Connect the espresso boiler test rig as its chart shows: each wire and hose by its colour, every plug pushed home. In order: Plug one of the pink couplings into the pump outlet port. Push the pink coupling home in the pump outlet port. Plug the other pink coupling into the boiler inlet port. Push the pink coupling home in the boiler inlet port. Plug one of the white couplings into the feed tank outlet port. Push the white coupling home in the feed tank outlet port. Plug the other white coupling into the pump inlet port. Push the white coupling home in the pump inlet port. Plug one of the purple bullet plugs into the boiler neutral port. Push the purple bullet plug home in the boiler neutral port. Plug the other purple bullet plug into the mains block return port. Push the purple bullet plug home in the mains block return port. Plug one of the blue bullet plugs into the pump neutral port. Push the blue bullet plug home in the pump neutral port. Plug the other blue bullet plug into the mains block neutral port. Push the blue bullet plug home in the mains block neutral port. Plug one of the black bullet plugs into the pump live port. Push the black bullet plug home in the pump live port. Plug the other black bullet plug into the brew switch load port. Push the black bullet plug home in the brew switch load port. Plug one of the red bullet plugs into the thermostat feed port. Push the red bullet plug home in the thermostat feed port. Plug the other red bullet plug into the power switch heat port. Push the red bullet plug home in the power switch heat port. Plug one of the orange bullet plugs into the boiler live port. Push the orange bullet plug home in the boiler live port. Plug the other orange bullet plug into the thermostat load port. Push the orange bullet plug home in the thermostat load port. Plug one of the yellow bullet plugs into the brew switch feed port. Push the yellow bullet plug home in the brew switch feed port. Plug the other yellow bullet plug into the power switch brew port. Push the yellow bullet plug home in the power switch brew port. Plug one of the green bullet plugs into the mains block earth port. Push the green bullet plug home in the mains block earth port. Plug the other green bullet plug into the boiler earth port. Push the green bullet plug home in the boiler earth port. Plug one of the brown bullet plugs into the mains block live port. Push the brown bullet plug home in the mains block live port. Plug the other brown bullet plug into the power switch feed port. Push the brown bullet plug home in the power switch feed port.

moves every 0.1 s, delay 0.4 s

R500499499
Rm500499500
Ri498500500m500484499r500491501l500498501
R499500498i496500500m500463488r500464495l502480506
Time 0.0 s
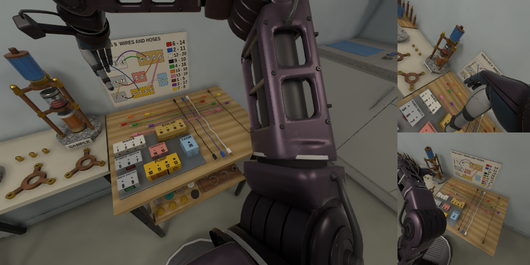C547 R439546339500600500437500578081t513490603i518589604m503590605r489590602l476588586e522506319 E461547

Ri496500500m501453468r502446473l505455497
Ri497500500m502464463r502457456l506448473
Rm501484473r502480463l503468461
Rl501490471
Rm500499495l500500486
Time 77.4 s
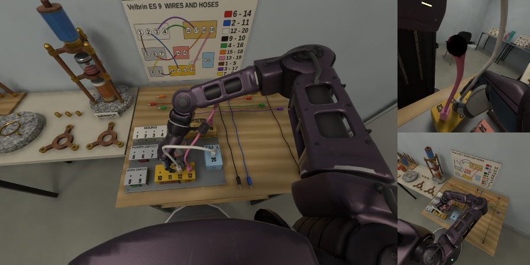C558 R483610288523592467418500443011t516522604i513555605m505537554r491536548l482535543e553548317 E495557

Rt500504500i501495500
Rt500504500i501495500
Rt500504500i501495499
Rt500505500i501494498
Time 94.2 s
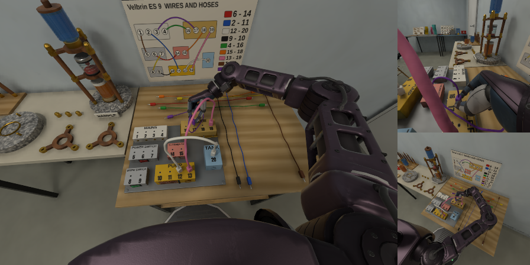C558 R495608333480576438405500531002t513528604i514547606m506538553r491536547l482535543e572564309 E495557

R500505498
R500506498
R500506499
hold
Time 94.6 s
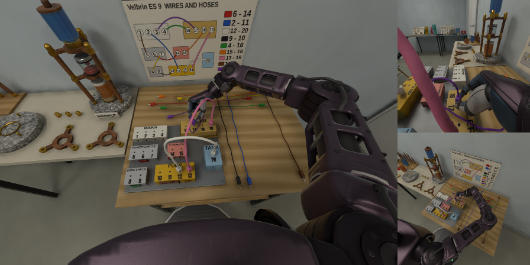C558 R495608333480576438405500531002t513528604i515547606m506538553r491536547l482535543e572564310 E495557

hold
hold
R499502498500499500500t501509497i500490496
R499501498t499500500i500499500
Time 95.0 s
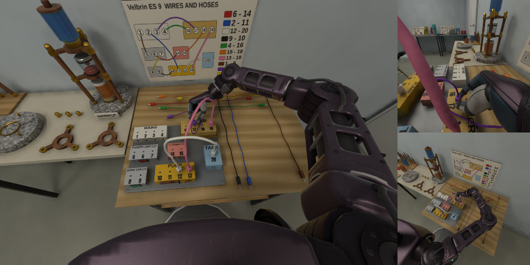C558 R495610333480576438405500531002t513528604i516547606m506538553r491536547l482535543e573565309 E495557

Rt500498500i500502500
R499500499t500496500i501504500
R499499499
R499496499
R500491499t500501500i499504500m500499504r500498502l500500502
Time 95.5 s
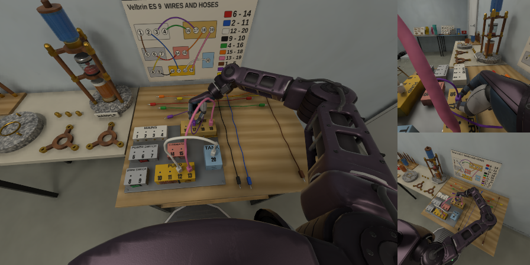C558 R495610333480575437405500530003t513527604i515547606m506538553r491536547l482535543e572565309 E495557

R500486498t500505501i498495500m500499509r500498508l501498507
R500486498
R499489498t500505500i499493499
R499494499t500506500i500493499
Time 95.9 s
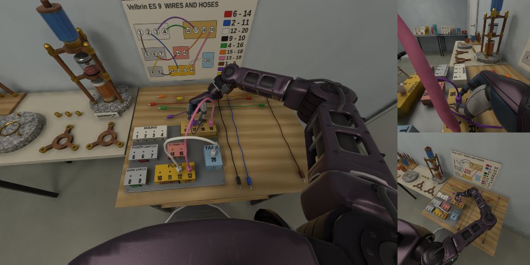C558 R495610332481575437405500530008t513524604i516551606m506538553r491536547l482535543e573565309 E495557

Rt499506499
Rt500505500i501495499
R500500499t500506499i501494498
R500502499t500507499
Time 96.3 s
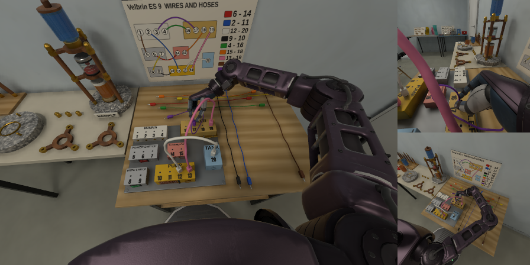C558 R495605332480576437405500530001t513528605i514547606m506537562r491534555l482533550e574563309 E495557

R500504499i500497499
R499505499t501510496i502489496m500500499l500500499
R500507499t501518493i503480492m500500497r500500498l500500498
R500508499t502523489i504475488
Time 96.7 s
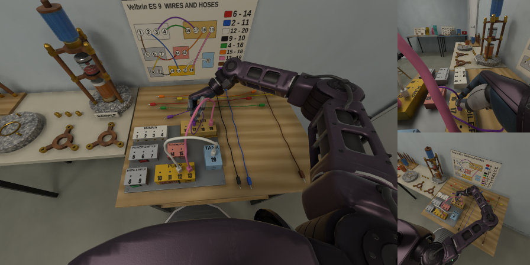C558 R495604332480575437405500530000t513532605i514544606m506537562r491534555l482533550e574562309 E495557

R501509499m500500497r500500498l501500498
R501510498m500500497r500500498l501500498
R501511498r500500498e501501499
R501512498m500500497r500500498l500500498
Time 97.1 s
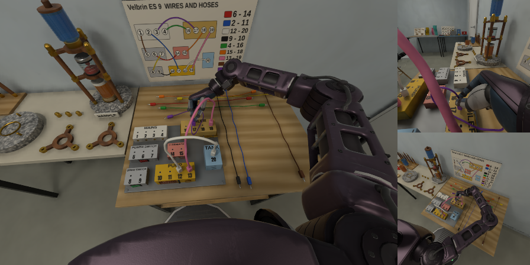C558 R495605332480575437405500530000t514532605i515544606m506537560r491534554l482533549e574563309 E495557

R501512498r500500498l500500498
R501511498m500500498r500500498
Rm500500498r500501498l500500498
Rr500501498l500501498
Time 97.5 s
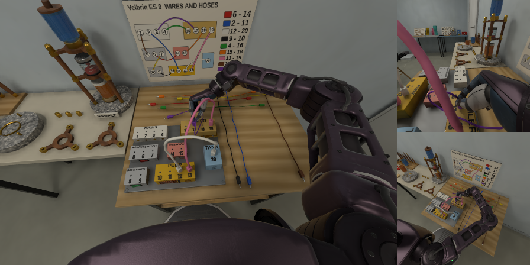C558 R496607333480575437405499530000t514532605i515543606m506537557r491534552l483533547e574564309 E495557

Rm500501498
Rr500501499
R499507499r500501499l500501499
R497503499
R497500499t501522491i502480491m500500501l500501500
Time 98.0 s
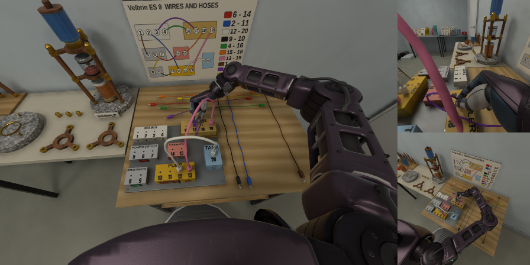C558 R496608333480575437405499530000t514532605i515543606m506537554r492534549l482533544e574564309 E495557

R497500499t500511495i500492496m500499504r500499503l500500502
R498500499t499498498i498505499m500501506r500499507l501498506
R498499499t499494499i498510499m500499508l500498504
R499498499t500493500i499511500m500499506l500499502
R499497499t500493501r500500502l500500501
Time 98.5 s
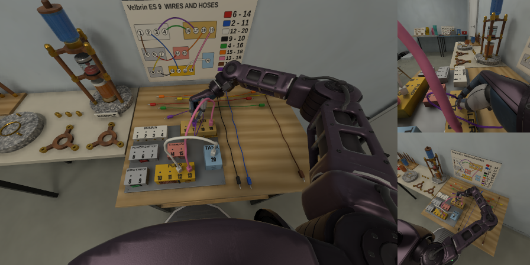C558 R496607332480575437405500530000t514531605i515543606m506538553r492535548l482535543e573563309 E495557

R500494502t500498500i500503500
R502490507l500500501
R503486512503500499500t500495500i500504500l500500501
R504485514507500498500l500500501
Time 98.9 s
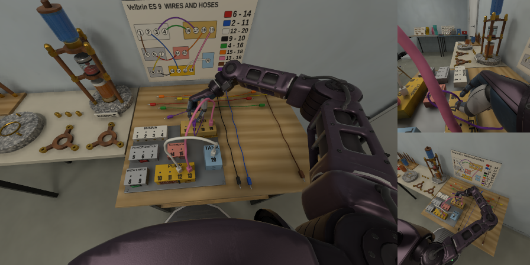C558 R495606332480575437405500530006t513526604i513553605m506537562r492534554l482533547e573563309 E495557

R503483514512500496500
R503481511515500495500l501500501
R502479507517500494500
R501478504518500494500
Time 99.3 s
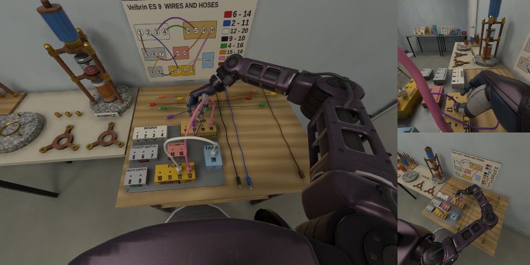C558 R496603335481577439405500530011t513523604i513556605m506536562r492534555l482533549e573561310 E495557

R500478502518500495500e509473495
R500477502518500495500
R500477501517500494500
R500477501517500494500
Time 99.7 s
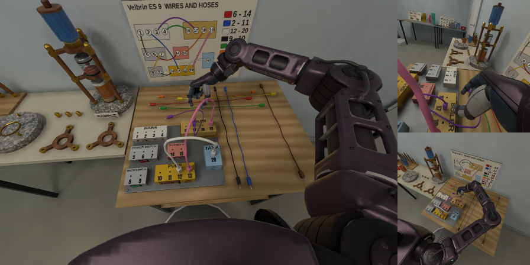C558 R498596340486588455405500530015t513520604i513558605m506536562r492534555l482533550e574554310 E495557

R495482502514504495500
R487490504507512497500
R479497505501518500500
R475500506499521501500
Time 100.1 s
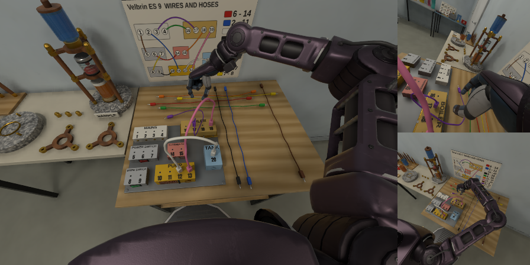C558 R498587342493597477405500530015t513520604i513558605m506536562r492534555l482533550e577544308 E495557

R475504506498521502500
R475508506497521502500e480488507
R478516505496521503500
R482523504496521504500
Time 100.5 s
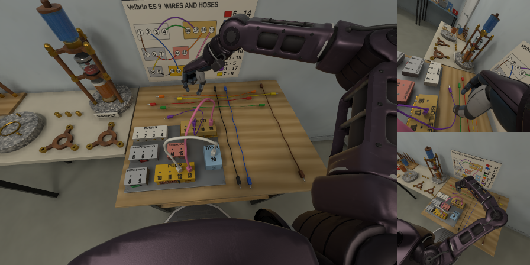C558 R494584344493599487411500545015t513520604i513558605m506536562r492534555l482533550e576538308 E495557

R486529503495520505500
R487532503495519507500
R485534504494518509500
R483536504493517511500
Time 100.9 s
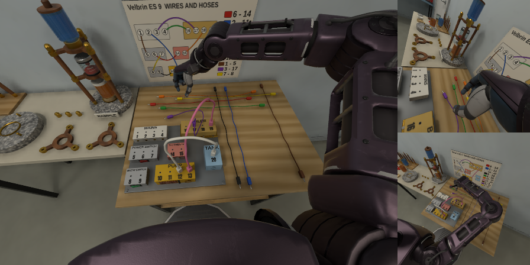C558 R485588347487598485427500568015t513520604i513558605m506536562r492534555l482533550e569534310 E495557

R482537505493515512500
R483536505493513514500e493538505
R484534504493510515500
R486533504493507516500
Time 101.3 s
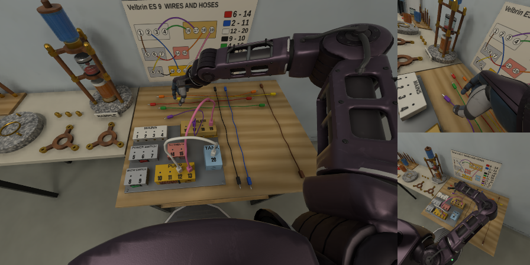C558 R479601348473595483446500584015t513519604i513558605m506536562r492534555l482533550e565539313 E495557

R489528503495504513500
R493524502497502508500
R496516501499501504500
R498509500
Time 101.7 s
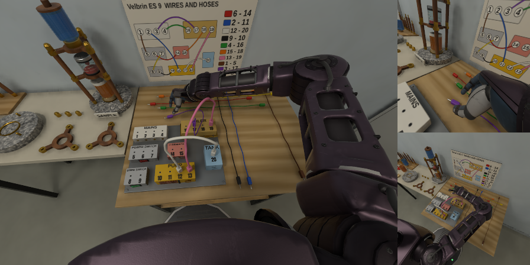C558 R472614350454586479459501591016t513519604i513558605m506536562r492534555l482533550e562552315 E495557

hold
hold
hold
R498503504t500501500
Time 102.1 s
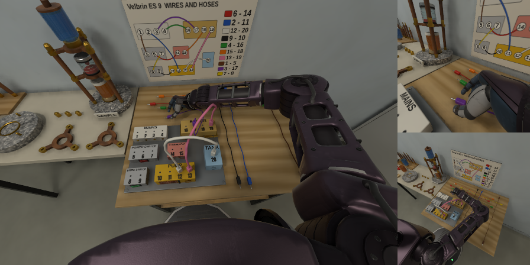C558 R469621351445580477461500592015t513519604i513558605m506536562r492534555l482533550e560563314 E495557

R497508508500501500500
R497512507
R499512502
R500507500
R499502499
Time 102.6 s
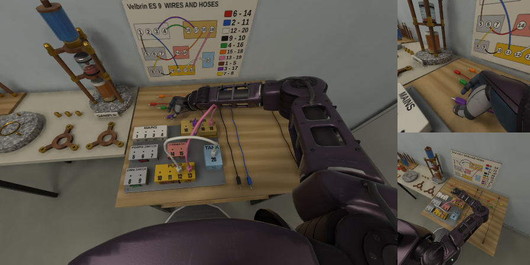C558 R469623352444580477462500592015t513520604i513558605m506536562r492534555l482533550e560564314 E495557

hold
hold
R499500499
Rt500505500i500496500
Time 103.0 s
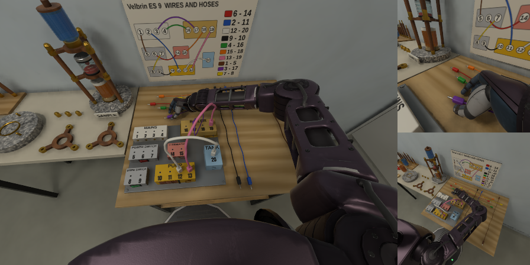C558 R469627354444580477462500593015t513520604i513558605m506536562r492534555l482533550e558566314 E495557

hold
R499500499i500496500
Rt500504500i500496500
Rt500504500i500496500
Rt500504500i500496500
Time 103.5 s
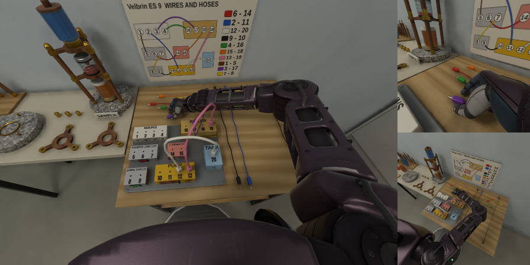C558 R469627354444580477462500593012t513523604i513557605m506536562r492534555l482533550e558567314 E495557

Rt499504500i500495500
Rt500504500i501495500
Rt500503499i500496499
Rt501509497i501491497m500500498r500500498l500500499
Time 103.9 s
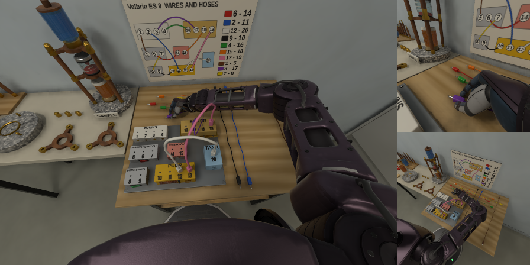C558 R469627354444580477462500593004t513527604i513552605m506536562r492534555l482533550e558567314 E495557

Rt501514494i502486494m500500497l500500498
Rt502515494r500500497
R499500499t502516494i503485494m500500497l500500498
Rr500500498l501500498
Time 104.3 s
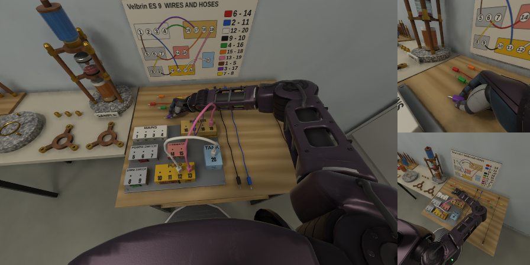C558 R469627354444580477462500593002t513529605i513550606m506536562r492534555l482533550e558567314 E495557

R499501499m500500497r500500498
Rt502515495r500500498l500500498
hold
Rm500500498r500500498l500500498
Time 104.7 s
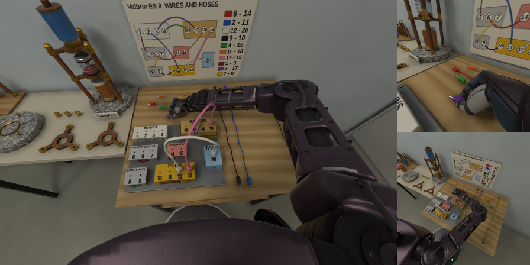C558 R469627354444580477462500593000t513530604i514549605m506537558r492534552l482533547e558567314 E495557

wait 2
R499491499m500501498r500501498l500501499
R499483498501500499500
R497478498503497494500e498476504
R496480496505493488500e489468507
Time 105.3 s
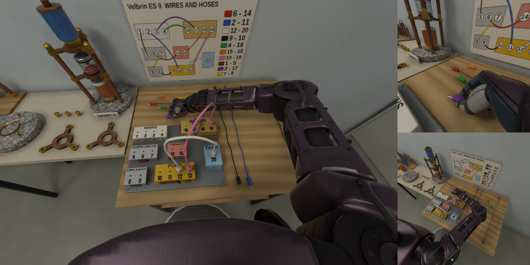C558 R469627354444580477462500593000t513530604i515549605m506537555r492534549l482533544e557567314 E495557

R494482494507491485500r499501499l500501499e485463507
R494486492508490484500e485468505
R494487491509490484500
R493488490509490484500
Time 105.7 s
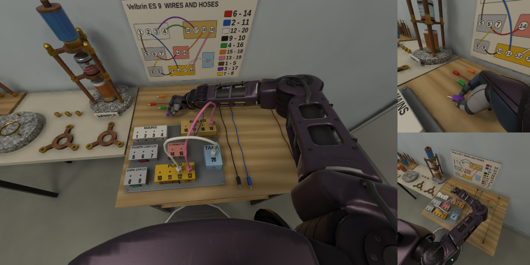C558 R469623353446581478462500592001t513530604i515549605m506538553r492535548l482534543e558564315 E495557

R492487489510490484500
R492488488510489484500
R492489487511490485500t503515495r500501500
R492490487511490485500
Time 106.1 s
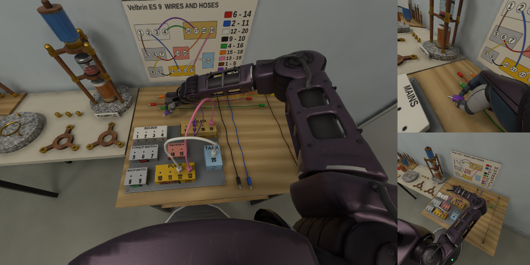C558 R467617351469593482449499586001t513530604i515549605m506538553r491535547l482535542e552552317 E495557

R492490487511490486500e483486499
R492490487512490486500e485491499
R492490486512490487500
R492491486513490487500
